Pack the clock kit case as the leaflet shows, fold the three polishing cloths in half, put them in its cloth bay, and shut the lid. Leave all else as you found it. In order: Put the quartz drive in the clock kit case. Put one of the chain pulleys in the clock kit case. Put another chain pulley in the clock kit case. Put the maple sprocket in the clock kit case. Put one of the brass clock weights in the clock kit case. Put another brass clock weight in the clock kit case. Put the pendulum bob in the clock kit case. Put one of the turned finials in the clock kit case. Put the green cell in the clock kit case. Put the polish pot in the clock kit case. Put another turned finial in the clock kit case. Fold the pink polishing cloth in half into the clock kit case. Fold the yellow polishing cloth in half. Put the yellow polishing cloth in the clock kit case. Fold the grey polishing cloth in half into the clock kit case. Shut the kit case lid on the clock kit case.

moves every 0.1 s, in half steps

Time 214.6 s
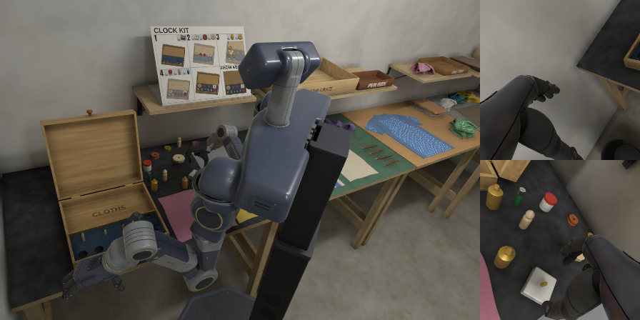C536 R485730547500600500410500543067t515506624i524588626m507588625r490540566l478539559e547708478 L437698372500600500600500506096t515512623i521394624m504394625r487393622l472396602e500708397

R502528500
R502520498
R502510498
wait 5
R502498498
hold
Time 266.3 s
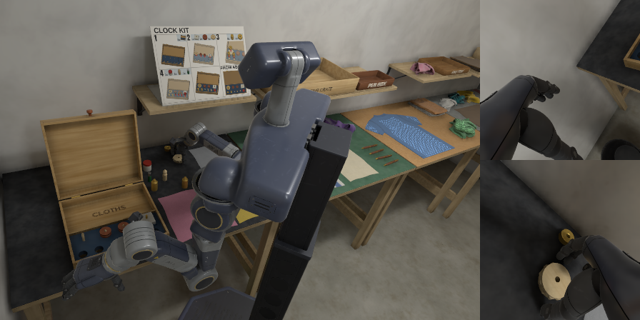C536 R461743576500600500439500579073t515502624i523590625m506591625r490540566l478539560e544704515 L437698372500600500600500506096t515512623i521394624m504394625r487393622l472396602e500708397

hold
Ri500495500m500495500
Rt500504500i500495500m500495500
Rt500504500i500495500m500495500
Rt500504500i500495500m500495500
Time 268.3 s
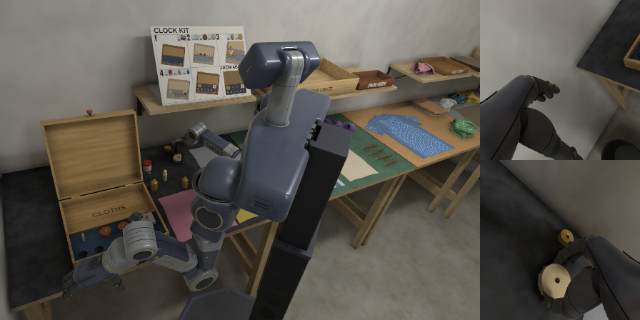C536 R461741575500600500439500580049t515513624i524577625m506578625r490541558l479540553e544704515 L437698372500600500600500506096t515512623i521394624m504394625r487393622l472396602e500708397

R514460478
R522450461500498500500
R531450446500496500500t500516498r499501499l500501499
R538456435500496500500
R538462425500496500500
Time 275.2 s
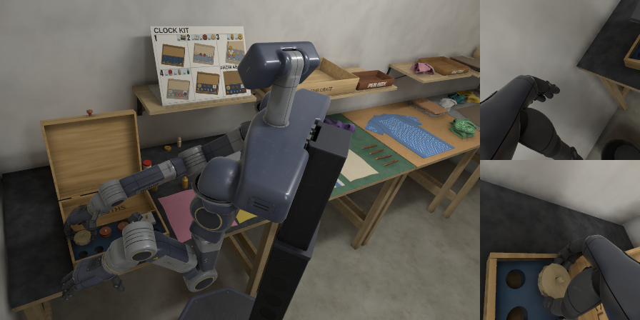C536 R400735438500600500400500506049t515513624i524577625m506578625r490543556l478542550e485680489 L437699371500600501600500506096t515512623i521394624m504394625r487393622l472396602e500708397

hold
Rt501508499i499496499m500496499
Rt499500500i500499500m500499500
Rt500499500i500502500m500502500
Rt500498500i500503500m500503500
hold
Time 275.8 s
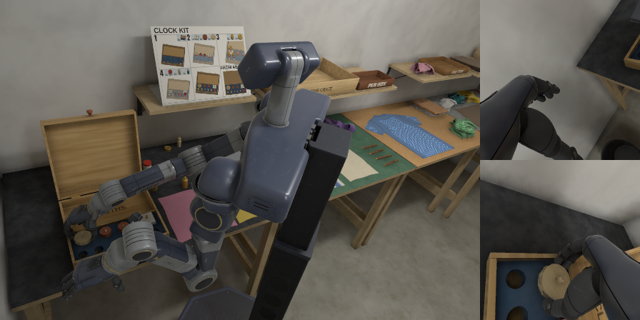C536 R400735438500600500400500506054t515510624i524579625m506580625r490543556l478542550e485680489 L437699371500600501600500506096t515512623i521394624m504394625r487393622l472396602e500708397

Rt500499500
Ri500502500
Rt500501500
R502496502t500501500
R502490502
R502482500i501502500
R504472501t500501500i500502500m500501500r500498503l500499503
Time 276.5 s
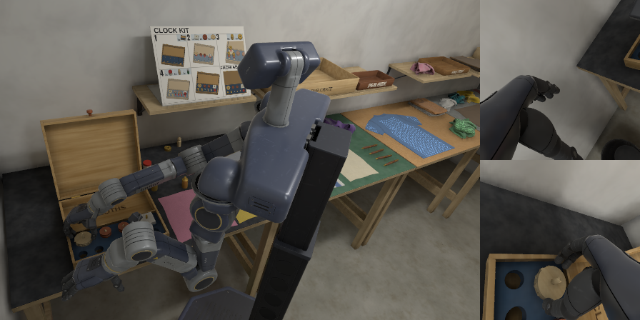C536 R400733438500600500400500506055t515511624i524581625m506581625r490543556l478542550e485679490 L437699371500600501600500506096t515512623i521394624m504394625r487393622l472396602e500708397

R504464501i500501500r500497504
R502458500r500498507l501498506
R502460500t500501500l501499503
R502468500r500499503
R504480503r500500502l501499503
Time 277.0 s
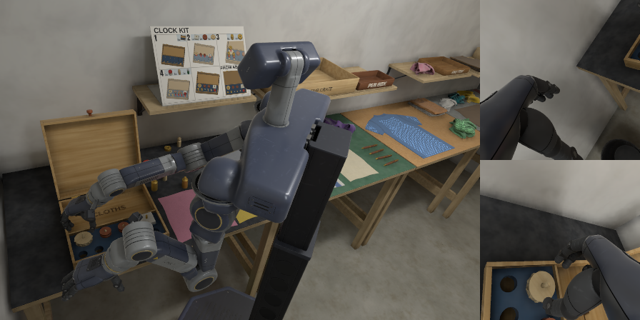C536 R400723438500600500400500506055t515511624i524582625m506581625r490540563l479540556e484678491 L437699371500600501600500506096t515512623i521394624m504394625r487393622l472396602e500708397

R504490503r500500502
Rr500500502
R502498500r500500502l500500502
hold
hold
R515494510500502502500t500504500i500496500m500496500e503504517
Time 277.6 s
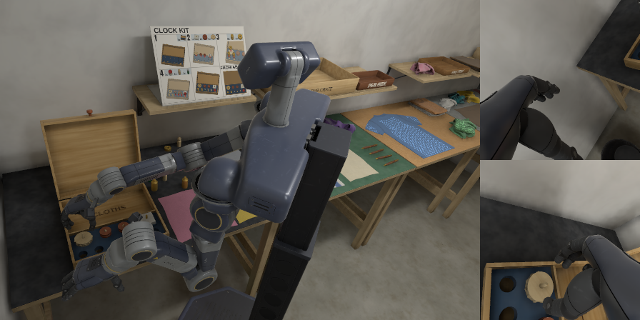C536 R400722438500600500400500507055t515512624i524582625m506581625r490540566l479539560e484677491 L437699371500600501600500506096t515512623i521394624m504394625r487393622l472396602e500708397

R531492521500504502500i500498500m500498500
R549490534498508500500t500509500i500496500m500496499r500500498l500500498
R563486540498512498500t500501500i500499500m500499500r500500499l500501500
R568484545500514498500t500506500i500496500m500496500r500500499l500500499
R572484547502514500500t500498500i500499500m500499500r500500501l500500501
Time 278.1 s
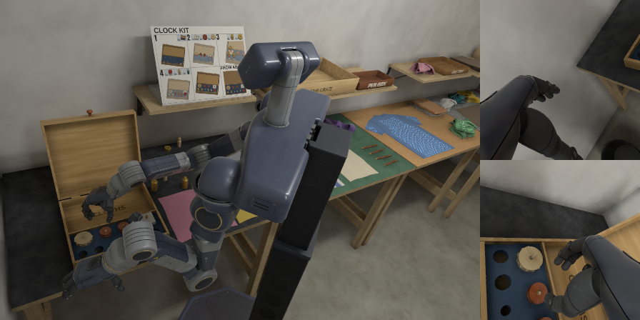C536 R415719448500600500401500516043t515519624i524577625m506577625r490540565l479539559e491685501 L437699372500600501600500506096t515512623i521394624m504394625r487393622l472396602e500708397

R571486551502514500500
R568488555500514498500m500501500e547530536
R565492561500512498500e549526536
R563494564500512498500
R558496568500514498500
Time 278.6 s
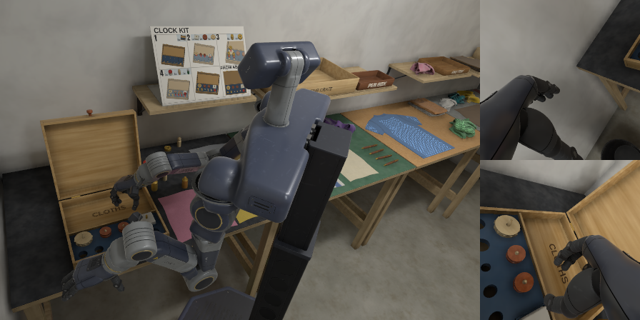C536 R432716464499600499404499528046t515516624i524577625m506577625r490540566l478539560e506694510 L437699372500600501600500506096t515512623i521394624m504394625r487393622l472396602e500708397

R556500569500514498500
R554500569502512498500
R554500569502512498500
R554500571500512498500e572524503
R554500569500512500500e576524494
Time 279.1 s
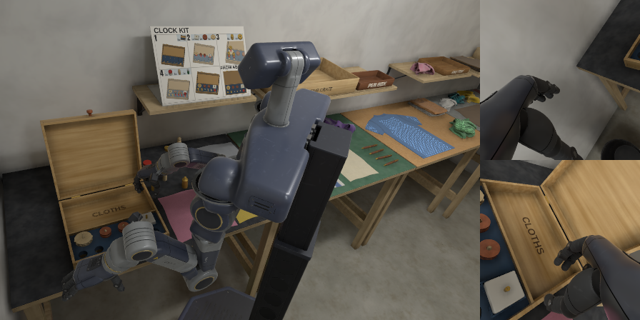C536 R446716483500600499408500540046t515516624i524577625m506577625r490540566l478539560e525702513 L437699372500600501600500506096t515512623i521394624m504394625r487393622l472396602e500708397

R554500569500514500500
R554500569502514498500
R552500569502512498500
R552500569500512500500
R550502568500512500500
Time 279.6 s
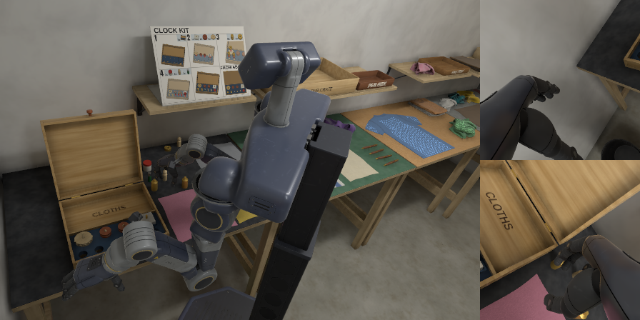C536 R460716502499600499414500551046t515516624i524577625m506577625r490540566l478539560e547708497 L437698372500600500600500506096t515512623i521394624m504394625r487393622l472396602e500708397

R548504572502512500500
R545508574502512500500
R543510575502510498500
R541512577502510498500
R537516575500510500500
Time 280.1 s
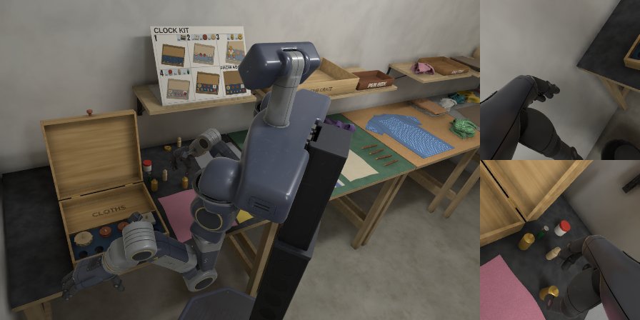C536 R472719523500600500419500559046t515516624i524577625m506577625r490540566l478539560e550707474 L437699372500600500600500506096t515512623i521394624m504394625r487393622l472396602e500708397

R528530553
R518540529e495488457
R508538511502502500500
R504530503
R502516498
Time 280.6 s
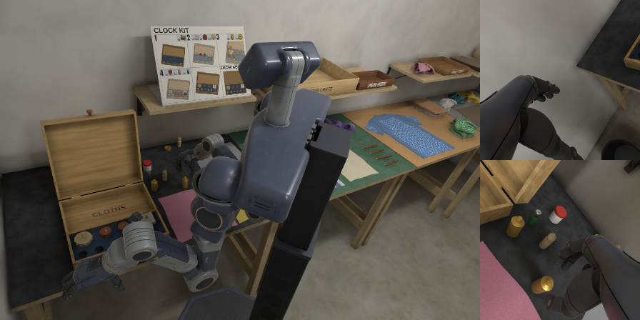C536 R475728528500600500421500561046t515516624i524577625m506577625r490540566l478539560e549705466 L437699372500600500600500506096t515512623i521394624m504394625r487393622l472396602e500708397

hold
hold
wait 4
R500500498
hold
hold
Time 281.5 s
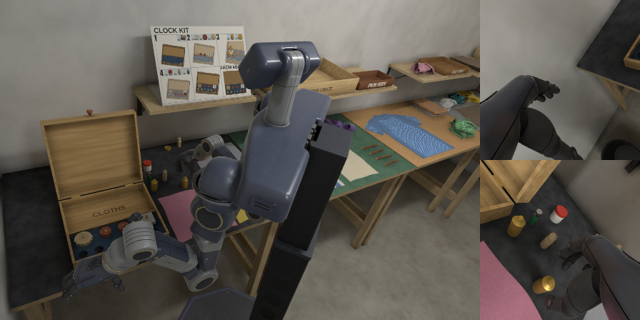C536 R475728528500600500421500561046t515516624i524577625m506577625r490540566l478539560e549705465 L437699372500600500600500506096t515512623i521394624m504394625r487393622l472396602e500708397

hold
R502506500
R502512500
R502520500
R502524500
R502524500
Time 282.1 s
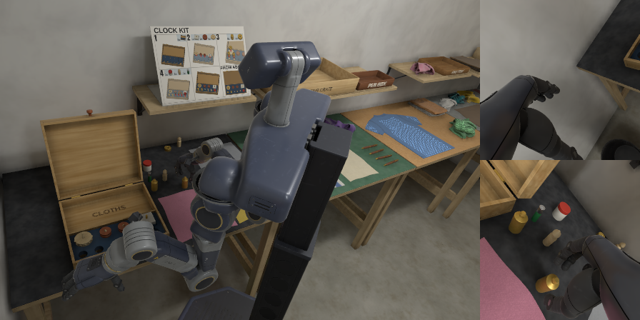C536 R475732528500600500421500561046t515516624i524577625m506577625r490540566l478539560e550704463 L437699372500600500600500506096t515512623i521394624m504394625r487393622l472396602e500708397

R502522500
R502518500
R502510500
R502504500
hold
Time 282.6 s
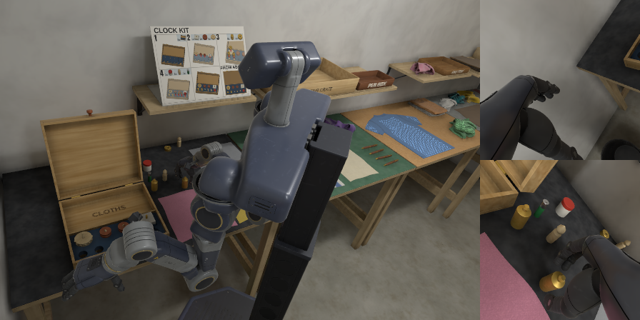C536 R475736528500600500421500561046t515516624i524577625m506577625r490540566l478539560e550703461 L437699372500600500600500506096t515512623i521394624m504394625r487393622l472396602e500708397

R502500500
hold
Rt500504500i500496500m500496500
Rt500505500i500495500m500495500
Rt500505500i500495500m500495500
Rt500504500i500495500m500495500
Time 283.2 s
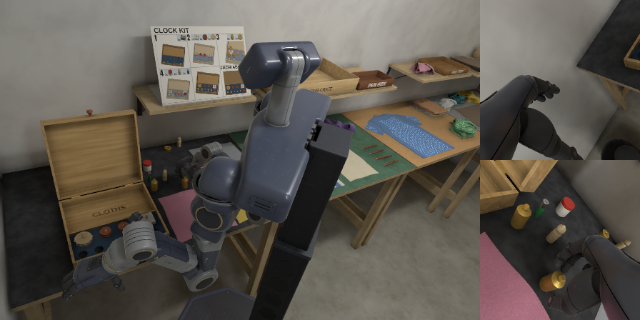C536 R475736528500600500421500561036t515521624i524572625m506572625r490540566l478539560e550703461 L437699372500600500600500506096t515512623i521394624m504394625r487393622l472396602e500708397

Rt500504500i500495500m500495500
Rt500504500i500495500m500495500
Rt500504500i500495500m500495500
Rt500504500i500495500m500495500
Rt500504500i500495500m500495500
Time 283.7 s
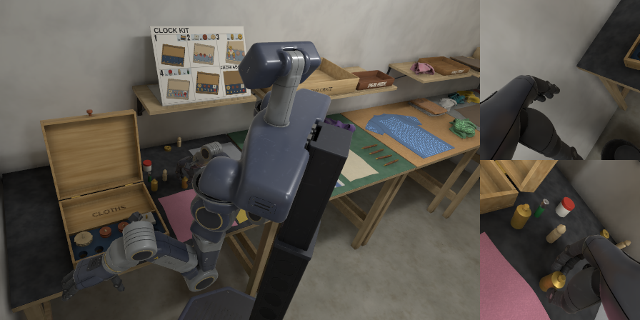C536 R475736528500600500421500561023t516526624i524564625m506564625r490540566l478539560e550703461 L437699372500600500600500506096t515512623i521394624m504394625r487393622l472396602e500708397

Rt499504500i500495500m500495500
Rt499500500i500495500m500499500
Rt500505499i499498499m500498499
Rt501513496i499496498m500495497r500500498l501500498
Rt502519494i499494497m499492496r500500497
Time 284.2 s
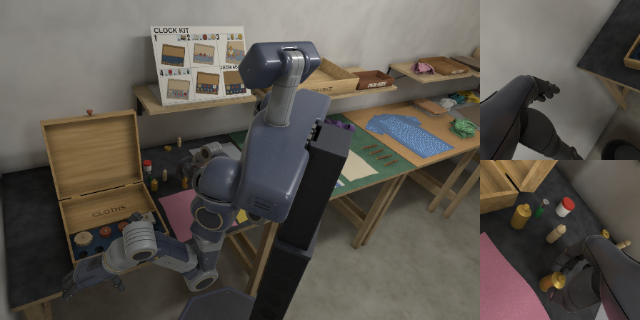C536 R475737528500600500421500561019t515528624i524562625m506562625r490540565l479539559e550703461 L437699372500600500600500506096t515512623i521394624m504394625r487393622l472396602e500708397

Rt502515496i499494498m499494497l501500497
Ri499493498m500493497r500500497l501500497
Rr500500497
Rt501514496i499492498m500493498l500500498
Rt501515496r500500497l500500498
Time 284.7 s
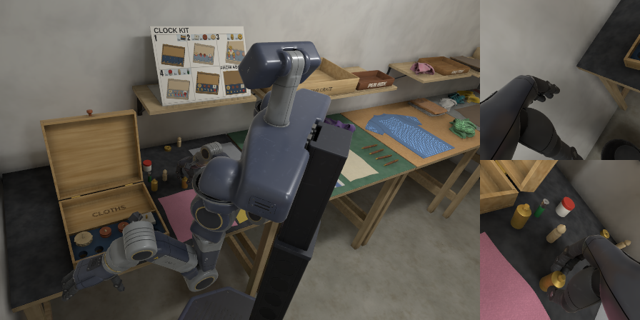C536 R475737528500600500421500561019t516528624i524562625m506562625r490540561l479539555e550703461 L437699372500600500600500506096t515512623i521394624m504394625r487393622l472396602e500708397

Rl500500498
Rt501516496m500492497r500501497l500501498e508504511
Rl500501498e519508523
Rt501517495i498492497e524508528
Ri498491497r499501498l500501499e522506528
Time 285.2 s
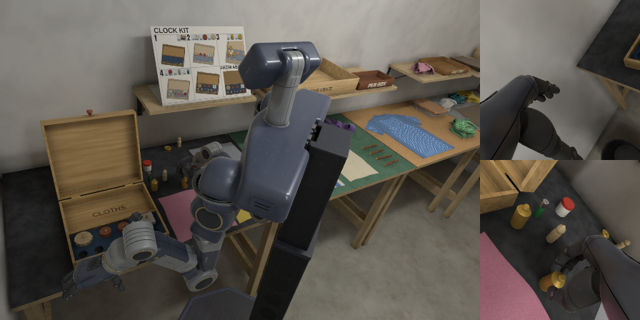C536 R475736528500600500421500561018t516528624i524562625m507562625r490541558l479540552e553704465 L437698372500600500600500506096t515512623i521394624m504394625r487393622l472396602e500708397

Rl500501499e520506527
Rt501518494e518504525
Rm499492496r500502499l500501499e515504523
Rt501519494m499491496e515504523
Re513502522
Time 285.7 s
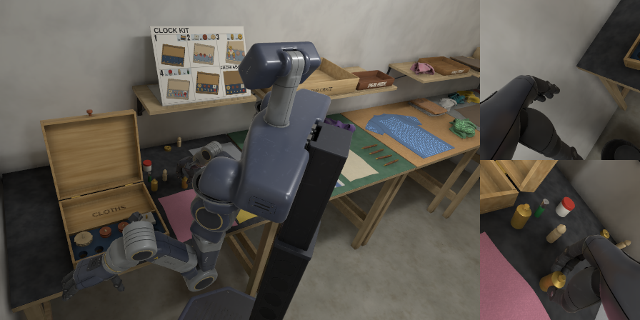C536 R475737528500600500421500561018t515529624i524562625m506562625r490543556l478542551e558705471 L437699372500600501600500506096t515512623i521394624m504394625r487393622l472396602e500708397

Ri499490497e511502520
Re511502518
Re511502520
Re511500520
Re509500518
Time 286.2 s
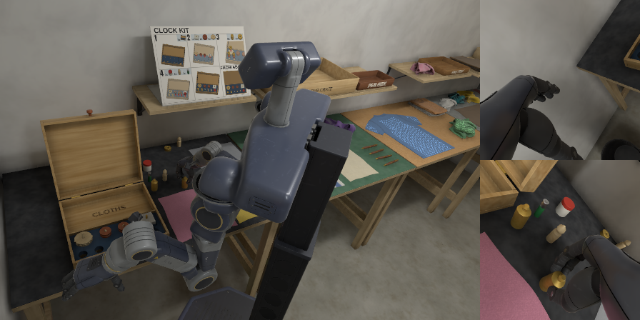C536 R475736528500600500421500561018t515529624i524562625m506562625r490543556l478542551e561706476 L437698372500600500600500506096t515512623i521394624m504394625r487393622l472396602e500708397

Re509500518
R502492500
R502478500
R502458500
R500434498
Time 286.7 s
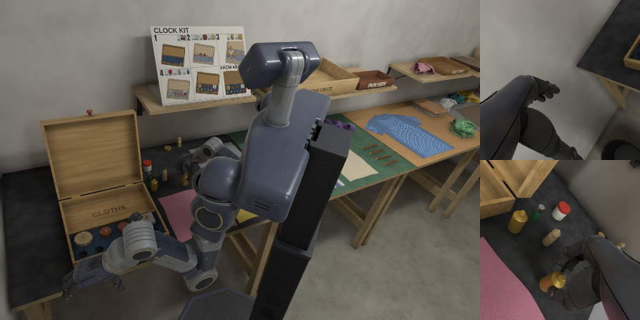C536 R475730528500600500421500561018t515529624i525562625m506562625r490543556l478542551e561706479 L437698372500600500600500506096t515512623i521394624m504394625r487393622l472396602e500708397

R498426488
R491432464500496500500
R487448443500494500500
R483470429500492500500
R480486420500492500500
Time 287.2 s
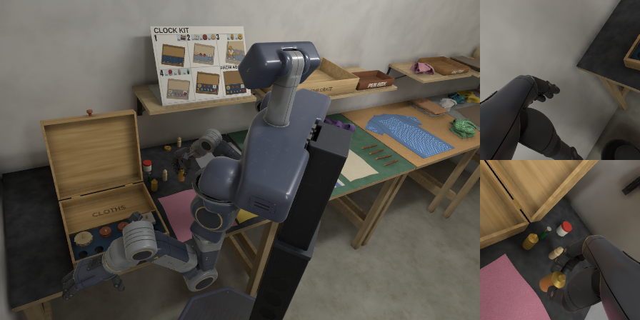C536 R471717515500600500418499557018t515529624i525562625m506562625r490543556l478542551e556708484 L437698372500600500600500506096t515512623i521394624m504394625r487393622l472396602e500708397

R479492416500492500500
R479494416498492500500
R479494416498492500500
R478494418500492500500
R478494418500492500500
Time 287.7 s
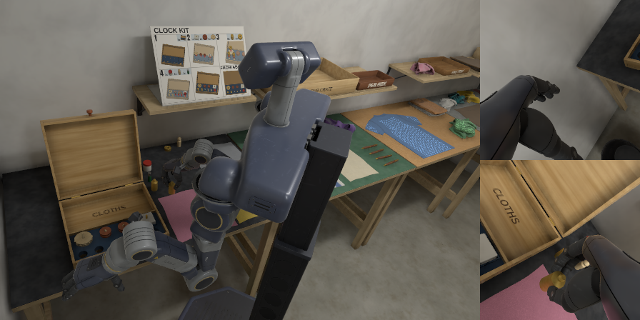C536 R465716492500600500414500551018t515529624i525562625m506562625r490543556l478542551e553708488 L437699372500600500600500506096t515512623i521394624m504394625r487393622l472396602e500708397

R474494417500492500500
R470496420500492500500
R463496423498492500500
R457496427498494500500e432496496
R452496432500496500500t502519494i497490497
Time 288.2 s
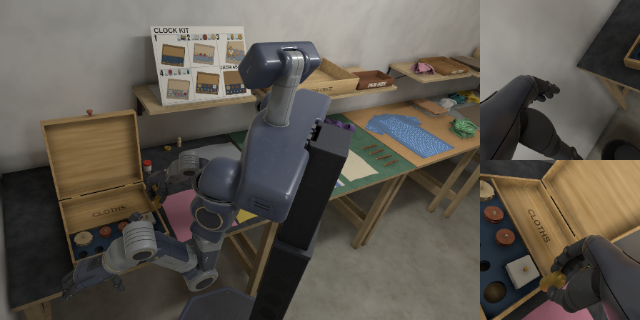C536 R454715471500600500411500546018t515529624i525562625m506562625r490543556l478542551e537708490 L437698372500600500600500506096t515512623i521394624m504394625r487393622l472396602e500708397

R445498435
R440498440500498500500
R440498442498496500500
R440498442498496502500
R440498442
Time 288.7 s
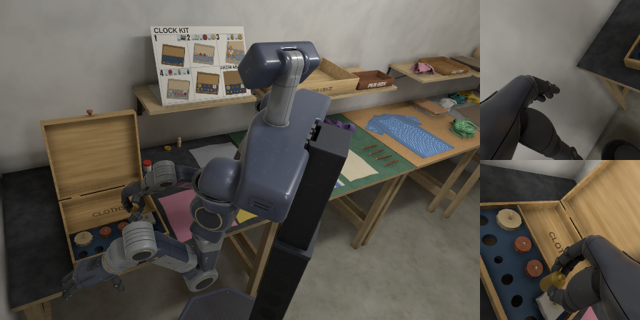C536 R437716455500600500410500543018t515529624i523562625m506562625r490543556l478542551e517703486 L437699372500600500600500506096t515512623i521394624m504394625r487393622l472396602e500708397

R440498442500496502500
R440498442
R440498442
R440498444498498502500
R438498444498496502500
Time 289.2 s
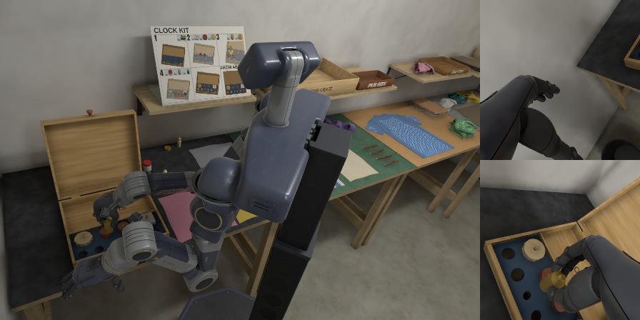C536 R420716438500600500409500541018t515529624i523562625m506562625r490543556l478542551e501694477 L437699371500600500600500506096t515512623i521394624m504394625r487393622l472396602e500708397

R438498444500496502500
R440502444500496502500
R443514447
R454528456500498502500
R475542476500498502500
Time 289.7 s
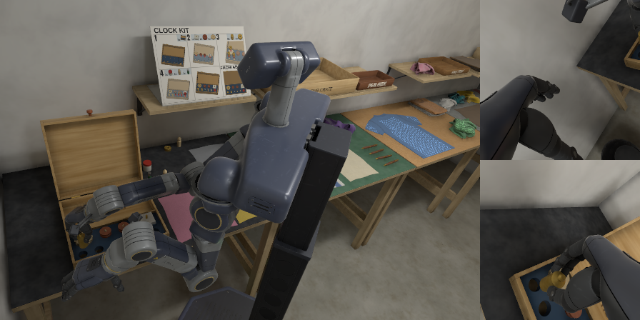C536 R405721424501600501408500539018t516529624i523562626m506562625r490543556l478542551e490680466 L437699371500600501600500506096t515512623i521394624m504394625r487393622l472396602e500708397

R493546493
R502540502
R504526503
hold
hold
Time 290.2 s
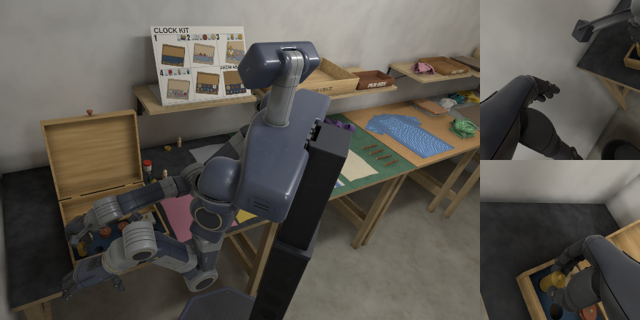C536 R405729424500600500408500538018t516529624i523562625m506562625r490543556l478542551e491680464 L437699372500600500600500506096t515512623i521394624m504394625r487393622l472396602e500708397

hold
R502498502
hold
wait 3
R504496503
hold
